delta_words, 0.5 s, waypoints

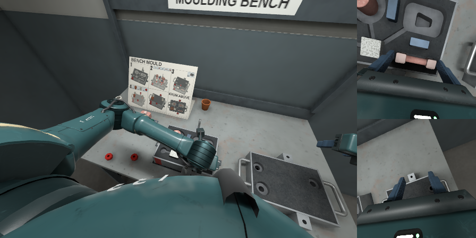R 502 368 203, 26 82 51, 89 0 -45, 58. L 82 502 219, 11 94 33, 95 0 -32, 108. Base. Camera 582, 0 74 67, 100 0 0

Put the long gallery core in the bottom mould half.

L left 3 up 18 away 3 tipleft 1 open 1 B500500500
